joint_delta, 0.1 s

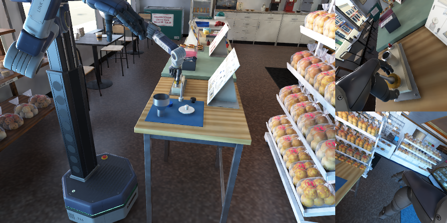R joints 66 77 -33 94 76 -97 12, 492 -359 1323, 17 21 -96, 98 8 19, 96, tips 15 -12 123, 21 106 124, 4 106 125, -13 107 122, -28 104 102. L joints 51 63 -103 76 46 -103 147, 440 374 908, 0 0 -100, 41 -91 0, 53, tips 15 -13 124, 23 -81 125, 7 -80 126, -10 -40 66, -22 -39 60. Torso joints 710. Base. Camera 849 -998 1460, -28 83 -48, 94 34 2

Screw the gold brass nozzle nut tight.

R500500500499500500500500t500500500 L500501499499499502497491t500495500i500505500m500505500r500500500l500500500 B500500500
